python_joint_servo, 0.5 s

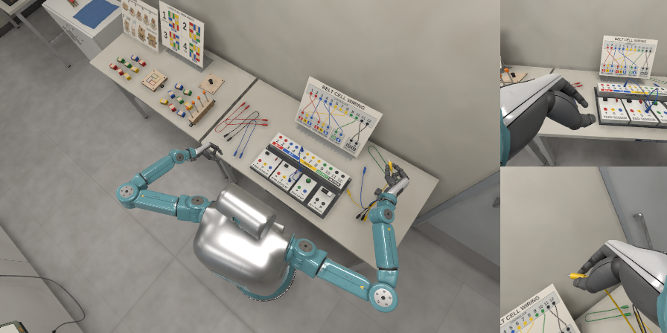R joints 64 103 -45 122 39 -33 140, 523 -448 1245, 83 48 -28, 53 -84 10, 1, tips 15 35 125, 16 57 126, 7 45 63. L joints 64 113 -68 131 129 -25 16, 377 323 1060, 6 -70 -71, -100 -9 0, 9, tips 15 -29 125, 15 -64 126, 6 -44 75. Torso joints 298. Base. Camera -71 -246 2387, 31 27 -91, 41 -90 -13
right.servo_j([1.114, 1.801, -0.792, 2.137, 0.680, -0.582, 2.441])
right.gripper.move(0.001)
right.move_thumb(0.015, 0.035, 0.125)
right.move_index(0.016, 0.057, 0.126)
right.move_middle(0.007, 0.045, 0.063)
left.servo_j([1.123, 1.968, -1.180, 2.290, 2.256, -0.442, 0.278])
left.gripper.move(0.009)
left.move_thumb(0.015, -0.029, 0.125)
left.move_index(0.015, -0.064, 0.126)
left.move_middle(0.006, -0.044, 0.075)
torso.move(0.298)
base.move(0.000, 0.000, 0.000)

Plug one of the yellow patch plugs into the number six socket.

right.servo_j([1.145, 1.710, -0.468, 2.067, 0.971, -0.835, 2.240])
right.gripper.move(0.000)
right.move_thumb(0.017, 0.052, 0.119)
right.move_index(0.019, 0.041, 0.120)
left.servo_j([1.122, 1.967, -1.179, 2.289, 2.256, -0.442, 0.279])
left.move_thumb(0.015, -0.030, 0.125)
